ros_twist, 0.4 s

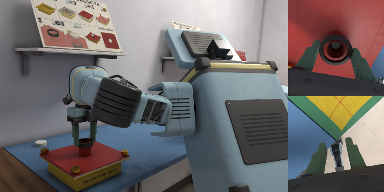R 397 -199 91, 0 -1 -100, -9 -100 1, 35. L 161 522 124, 0 0 -100, 47 -88 0, 57. Base. Camera -659 612 410, 93 -34 -15, -34 -94 4

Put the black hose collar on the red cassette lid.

right_twist: {linear: {x: 0.000, y: 0.000, z: 0.000}, angular: {x: 0.00, y: 0.00, z: 0.00}}
right_gripper: {position: 0.035}
left_twist: {linear: {x: 0.000, y: 0.000, z: -0.007}, angular: {x: 0.00, y: 0.00, z: 0.00}}
left_gripper: {position: 0.054}
cmd_vel: {linear: {x: 0.000, y: 0.000}, angular: {z: 0.000}}
